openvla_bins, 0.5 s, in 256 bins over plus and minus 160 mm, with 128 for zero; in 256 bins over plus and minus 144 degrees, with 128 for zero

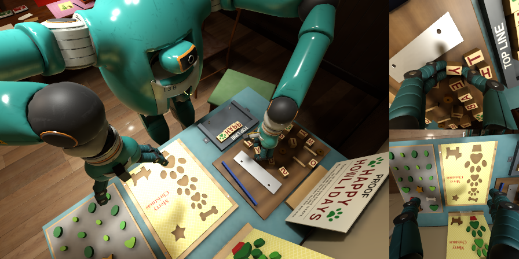R -134 107 408, 3 53 85, 78 -54 31, 126, tips 0 -75 146, 12 74 147, -12 74 147. L 236 74 684, 3 53 85, -12 -84 53, 27, tips 0 22 146, 12 -22 147, -12 -22 147. Base. Camera 664, -3 -53 -85

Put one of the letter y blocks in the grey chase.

128 128 128 128 128 128 255 128 128 128 128 128 128 128 128 128 128 123 120 128 128 128 23 128 126 127 128 130 128 128 130 127 128 128 128
